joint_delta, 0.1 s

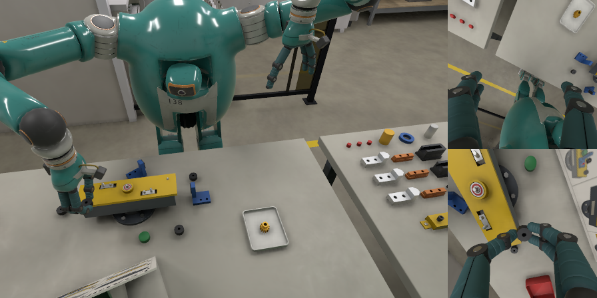R joints 88 73 -70 98 -83 88 -121, 487 -287 972, -1 1 -100, 97 -26 -1, 15, tips 0 -16 144, 12 16 146, -12 16 146. L joints 110 95 -60 128 -55 102 -1, 300 270 1152, 1 0 -100, 42 -91 1, 126, tips 0 75 145, 12 -74 147, -12 -74 147. Torso joints 470. Base. Camera 939 -50 1548, -69 15 -70, 20 98 2

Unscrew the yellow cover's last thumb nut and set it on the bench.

R499423484408473486606486t500526486i500480491m500481491 L501501501501501500501500
